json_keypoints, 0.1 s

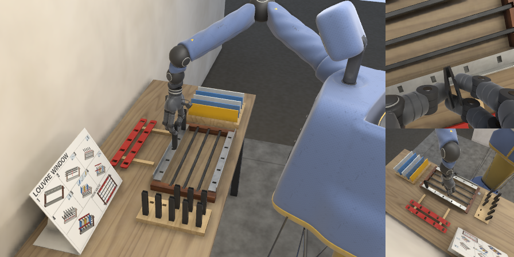R 754 -10 190, -3 5 -100, -6 100 5, 0, tips 0 -12 175, 15 15 178, -15 5 175. Base. Camera -242 1155 1213, 51 -66 -55, -78 -62 3
{"arm": {"points": [757.6, -16.3, 309.7, 754.9, -20.2, 189.4, 753.8, -0.3, 190.4], "thumb": [0.0, -12.2, 175.0], "index": [15.2, 14.8, 177.9], "middle": [-15.2, 4.5, 175.5]}, "base": [0.0, 0.0, 0.000]}

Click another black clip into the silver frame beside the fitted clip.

{"arm": {"points": [790.4, -64.8, 314.4, 786.8, -68.2, 194.1, 786.0, -48.3, 195.2], "thumb": [0.0, 15.8, 158.5], "index": [15.2, -14.7, 163.5], "middle": [-15.2, -10.6, 168.2]}, "base": [-0.1, 0.1, 0.000]}
